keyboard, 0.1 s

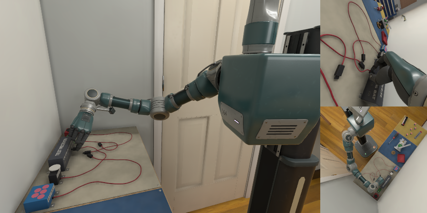R -328 347 598, -38 90 -21, 38 -6 -92, 2, tips 15 34 124, 16 57 125, 6 45 63, -10 43 56, -22 42 51. Base. Camera 383, 0 28 96, 100 -1 0

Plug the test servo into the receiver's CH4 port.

> f1 e2 x2
